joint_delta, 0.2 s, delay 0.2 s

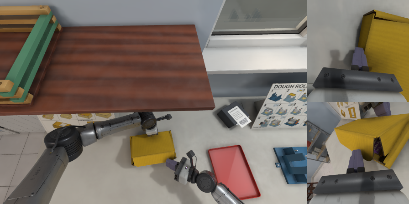R joints -18 34 -36 114 79 -22 -42, 272 -73 111, 41 85 -34, 73 -53 -44, 0. L joints 49 17 -87 80 63 -67 -18, 440 -5 65, -10 -22 -97, -98 -12 13, 0. Torso joints 517. Base. Head 0 63. Camera 223 0 846, 45 0 -89, 0 -100 0

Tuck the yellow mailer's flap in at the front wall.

R521468536506355340781501 L498499500498503501497501 T501 B500500500
